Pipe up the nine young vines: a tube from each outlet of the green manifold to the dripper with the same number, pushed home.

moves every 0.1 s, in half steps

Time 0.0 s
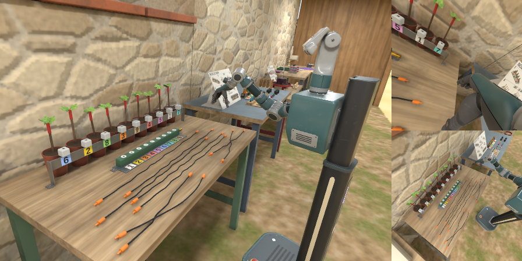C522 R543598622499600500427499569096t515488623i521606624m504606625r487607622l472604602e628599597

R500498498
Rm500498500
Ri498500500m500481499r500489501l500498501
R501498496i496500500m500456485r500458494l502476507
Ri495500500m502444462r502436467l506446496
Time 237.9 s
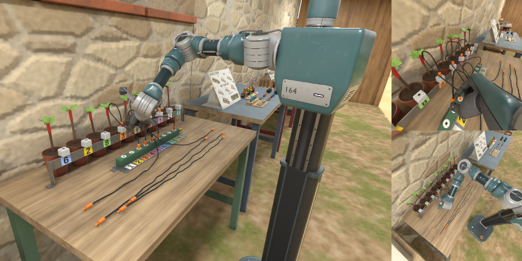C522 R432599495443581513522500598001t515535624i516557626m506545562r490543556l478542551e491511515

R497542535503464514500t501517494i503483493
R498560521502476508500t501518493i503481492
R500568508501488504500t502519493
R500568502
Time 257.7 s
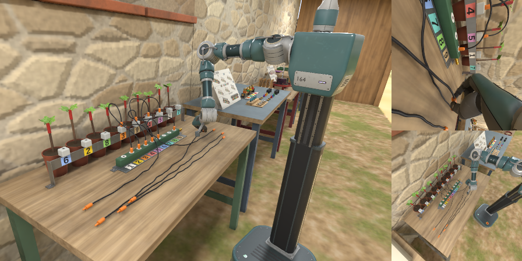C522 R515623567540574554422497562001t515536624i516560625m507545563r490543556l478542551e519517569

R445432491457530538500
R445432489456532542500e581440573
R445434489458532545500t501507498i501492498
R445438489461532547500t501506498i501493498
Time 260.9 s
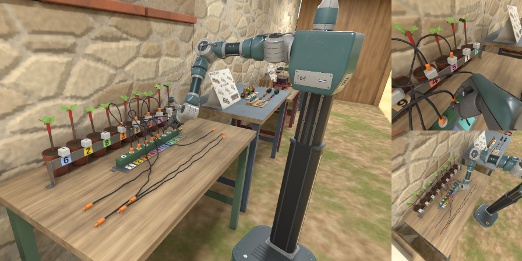C522 R462619553434575504507501600001t515536624i516559625m507545563r490543556l478542551e515517563

R504510501501502506500
R504506501501502504500
R504506501
R504506499
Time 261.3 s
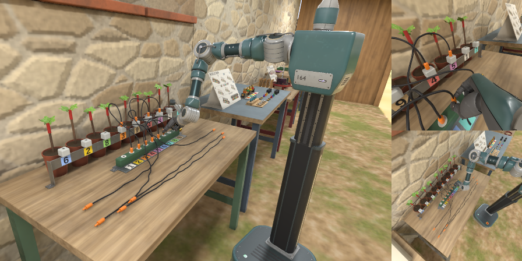C522 R463621553431573505507500600001t515536624i516559625m507545563r490543556l478542551e514519561

R502506500
R502506500
R502504500
Ri501492498
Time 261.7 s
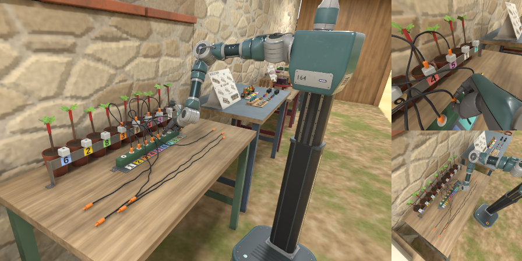C522 R463622553431573505507500600001t515536624i516559625m507545563r490543556l478542551e513519560

R502502500t501509497i502490497
Rt501511496i502489496
Rt501513495i502487495m500501499
Rt501517493i503483493
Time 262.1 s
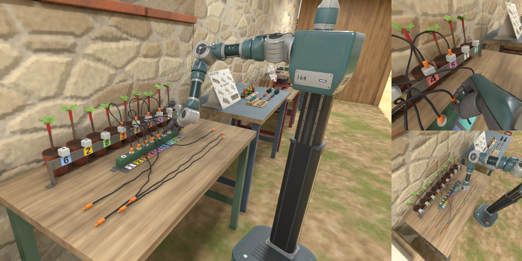C522 R463622553431573505508500600000t516537624i516559625m507545563r490543556l478542551e513519560

R502502500t502526488i504475488m500501500
R504502499i505474488
R504504499t503526488
R504508501m500499500
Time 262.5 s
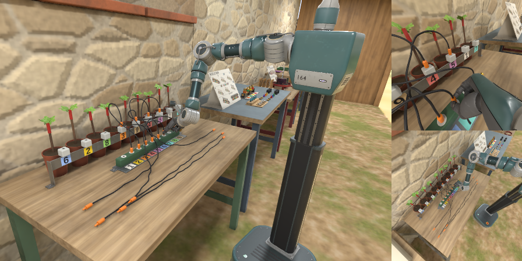C522 R463623553431572505508500600000t515538623i516559625m507546563r490543556l478542551e513520560

R506510499
R506512499
hold
hold
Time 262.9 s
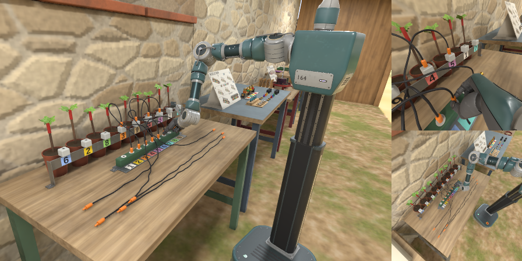C522 R463624553431572505508500600000t516538623i516559625m507545563r490543556l478542551e513520559

R502502498
R500498498
R500496498
hold
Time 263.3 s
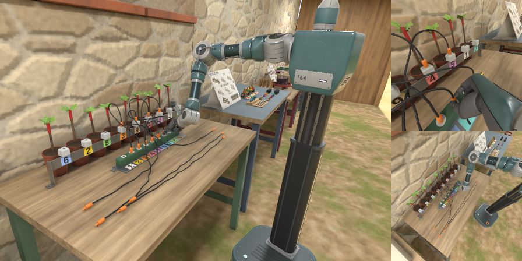C522 R463623553431573505508500600000t516538623i516559625m507545563r490543556l478542551e513520560

hold
Rt501513495i503486495
R502496498500500498500t501500500i500499500
R502496498499500496500t500499500i500501500
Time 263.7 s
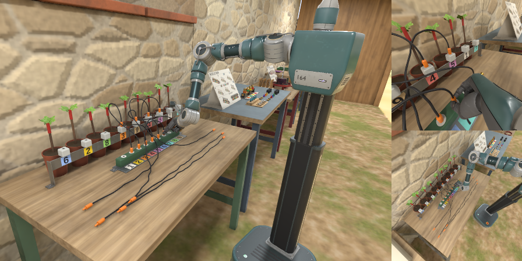C522 R463623553432573505508500600000t515537623i516560625m507545563r490543556l478542551e513520560

R500494500498500490500t500499500i499501500
R498488502499500474500t500498500i499501500
R495482503497500456500t501498500i500502500
R491478504496500440500t501497499i500502499
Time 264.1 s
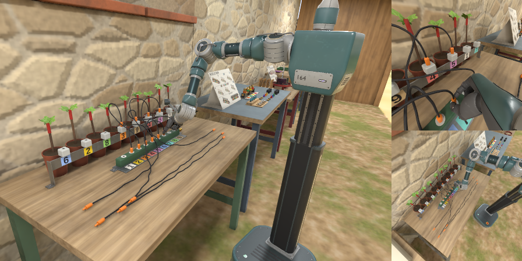C522 R462622553446584504508500600004t515534624i515562625m507545563r490543556l478542551e515516563

R488478502494500432500i500501499
R488482500494498434500t500497500m500500502r500499502l500499501
R492488500496498444500t499497501m500497504r501496504l500500503
R498494498497498466500i500501501m500499507r500499505l500499503
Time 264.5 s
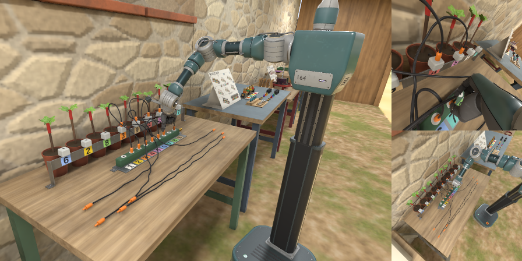C522 R461619553488599501507500600007t516531623i515563625m507544565r490542557l478541552e515515563

Rm500500504r500499503l501498506
R504498501500500498500t500499501m500500503r500501505l501499503
Rm500500502l500500503
Rl500500502
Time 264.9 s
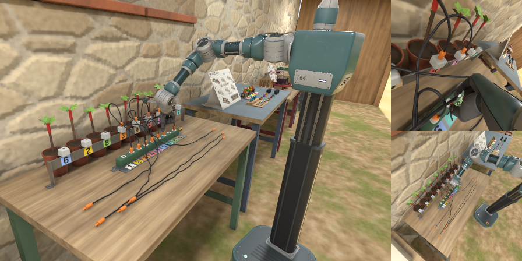C522 R461619553494600500507501600009t515530624i515564626m507543569r490541563l478540557e514515562

Rt500503500i500497500m499501505r500499503l501499503
Rt500506500i500495500l501499502
R502498502i500494500
Rt500505500i501494500m500500501
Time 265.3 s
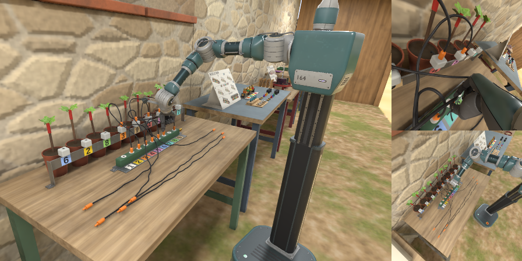C522 R461619553494600500507501600003t515534625i516560626m506544574r490540566l479539559e514515562

Rt500505500i501494500
R502498500t500505500i501494500
Rt500505500i501494500
R502500500t500506500i501494499
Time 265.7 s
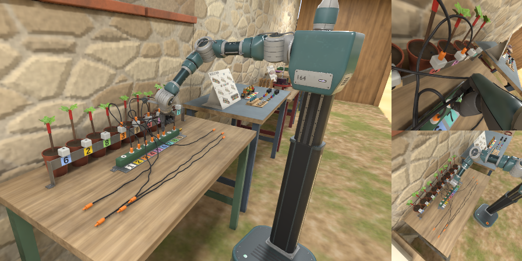C522 R461619553494600500507501600000t515538625i516555626m506543574r490540566l479539560e514515562

R502502500t500508499
R504510499t500507499
R504514499t500509497i501491497m500500499r500500499l500500499
R504514499t500511496i501488496m500500497r500500497l500500498
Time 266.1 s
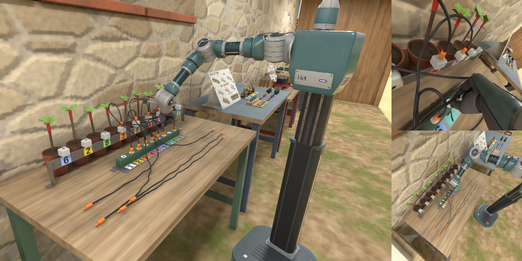C522 R461619553494600500507501600000t515539626i517554626m506543574r490540566l479539559e514515562

Rl501500497
Rm500500497r500500497
Rm500500497r500500497l501501498
Rm500500497l500501498
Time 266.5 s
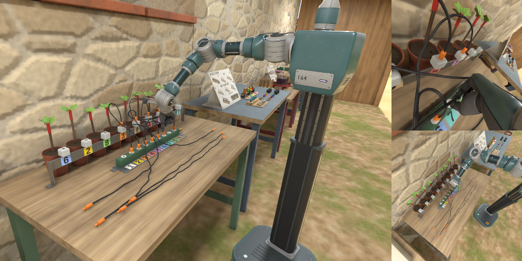C522 R461619553494600500507501600000t515537626i516553626m506544570r490540562l479539556e514515561

R504514501m500500497r500501498
R506516501l500501499
R508520500r500501499
R508524500l500500499
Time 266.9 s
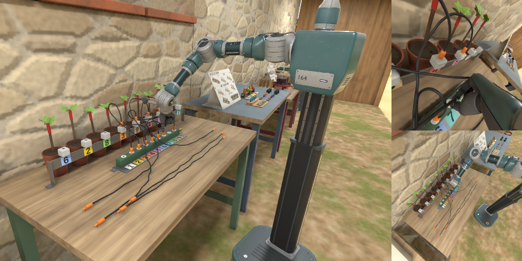C522 R461620553494600500507501600000t515537626i516553626m506544567r490541560l479541555e513515561

R506526501
R504520499
hold
hold
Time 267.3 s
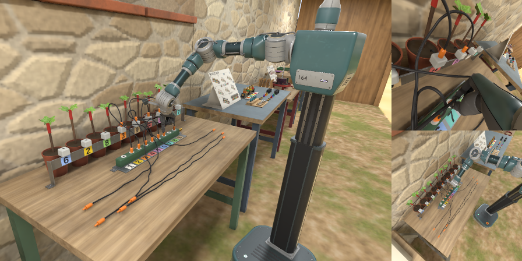C522 R461621554494600500507501600000t515537626i516553626m506544567r490541560l479540554e513516561

R504506499
R504492499
R504492499
R504494499502500500500
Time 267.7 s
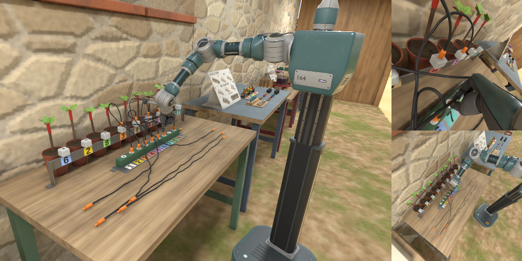C522 R461620554495600500507501600000t515537626i516553626m506544567r490541560l479540554e514515562

Rt501514496i502488496m500501499r499501499
Rt500511497i501491497m500501498r499501498l500501499
Rt500510497i501492497
hold
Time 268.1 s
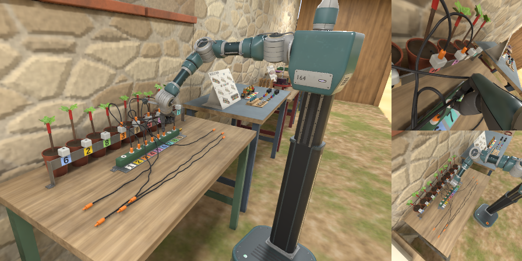C522 R461620554495600500507500600000t515537626i516553626m506545566r490542559l478541553e514515562

Rm500500501r500500501l501500500
R504496501
Rl501499501
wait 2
R504498499t500509497i501494498m500499501
Rt500502498i500501499m500499503r500500502l500500502
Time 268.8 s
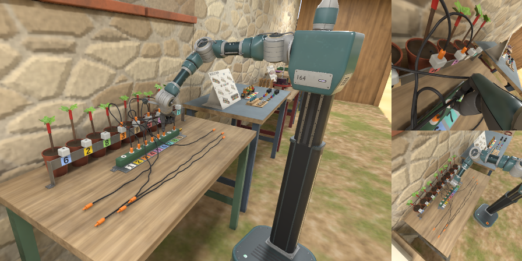C522 R462620554495600500507500600000t515537626i516553626m506544567r490542560l479540554e514515562

R504490499t500495499i499509500m500500506
R506480501t500492499i499512500m500500506r500497504l501498503
R512468500499494496500t500492499i499513498m500500505r500499505l501498503
R523462501498488490500t500495500i499507499m500500502r500499503
